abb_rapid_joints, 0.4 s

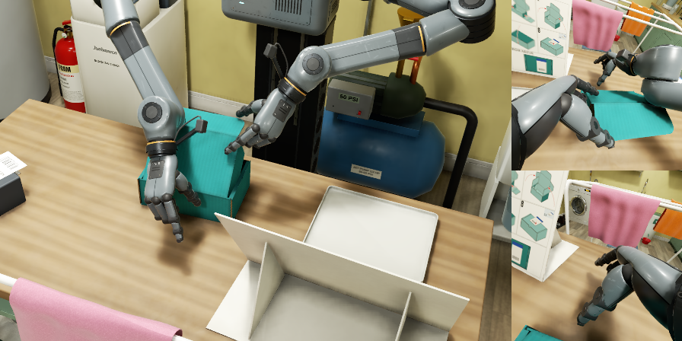R joints 82 36 -105 77 46 -23 104, 707 32 80, 1 43 -90, 100 3 2, 69, tips 17 -13 122, 29 101 125, 6 44 74, -13 40 66. L joints 58 82 -77 136 44 -37 124, 504 67 174, -6 -74 -67, -92 -21 32, 61, tips 17 5 124, 28 -100 125, 6 -44 75, -13 -40 67. Torso joints 652. Base. Camera 1552 480 1001, -73 -26 -64, -36 93 3
T_ROB_R: MoveAbsJ [82.3,35.6,-104.6,77.4,45.6,-22.9,104.5], vmax, fine, tool0;
T_ROB_R: g_MoveTo 68.9;
T_ROB_R: Set_thumb [17.2,-13.2,121.8];
T_ROB_R: Set_index [28.5,100.8,125.2];
T_ROB_R: Set_middle [5.6,43.7,74.5];
T_ROB_R: Set_ring [-13.1,40.4,66.3];
T_ROB_L: MoveAbsJ [57.7,81.7,-76.5,136.1,44.0,-36.7,123.5], vmax, fine, tool0;
T_ROB_L: g_MoveTo 60.6;
T_ROB_L: Set_thumb [17.3,5.3,123.7];
T_ROB_L: Set_index [28.4,-99.6,125.5];
T_ROB_L: Set_middle [5.6,-43.9,75.0];
T_ROB_L: Set_ring [-13.1,-40.1,66.8];
Set_torso [651.6];
Set_base [0.0,0.0,0.0];

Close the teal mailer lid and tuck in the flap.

T_ROB_R: MoveAbsJ [80.2,34.8,-102.8,80.2,38.3,-26.6,110.4], vmax, fine, tool0;
T_ROB_R: g_MoveTo 68.5;
T_ROB_R: Set_thumb [17.4,-12.7,121.7];
T_ROB_R: Set_index [29.4,104.9,123.3];
T_ROB_R: Set_middle [5.6,43.8,74.2];
T_ROB_R: Set_ring [-13.4,40.7,66.1];
T_ROB_L: MoveAbsJ [53.1,80.1,-75.6,134.7,33.0,-36.3,126.7], vmax, fine, tool0;
T_ROB_L: g_MoveTo 56.8;
T_ROB_L: Set_thumb [16.3,3.6,123.7];
T_ROB_L: Set_index [28.3,-97.7,125.4];
T_ROB_L: Set_middle [5.6,-42.9,75.0];
T_ROB_L: Set_ring [-13.1,-41.1,66.8];
